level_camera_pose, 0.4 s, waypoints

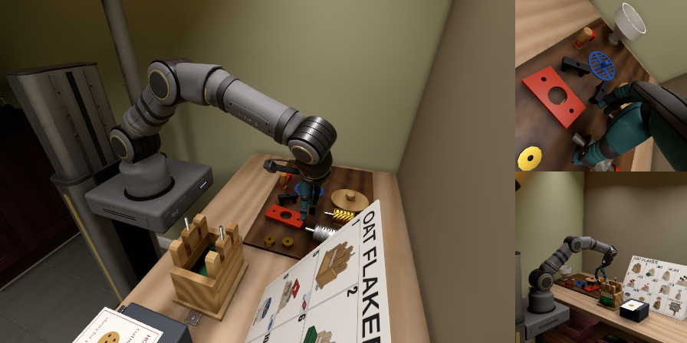R 111 365 444, -6 99 -15, 42 16 89, 64, tips 12 -1 105, 18 76 105, 3 76 106. Base. Camera 453, -1 51 86, 100 2 0
R528591361494599485542516589064t500500500i500500500m500500500 B500500500

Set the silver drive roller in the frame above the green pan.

R538596354493599485543517589063t500501500i500499501m500498500
